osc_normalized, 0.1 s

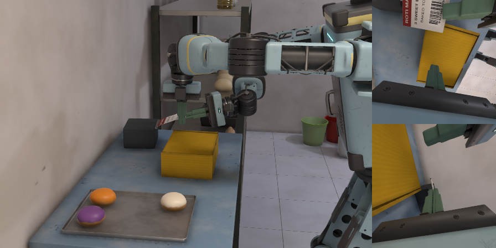R 558 1 130, 93 32 -18, 18 1 98, 0. L 552 117 149, 0 0 -100, -100 -6 0, 0. Base. Camera 276 1469 589, 18 -93 -31, -98 -19 0

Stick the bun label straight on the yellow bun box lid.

[-0.092, 0.081, -0.004, -0.001, 0.001, -0.012, 1.00, 0.000, 0.000, 0.000, 0.000, 0.000, 0.000, 0.99, 0.000, 0.000, 0.000]
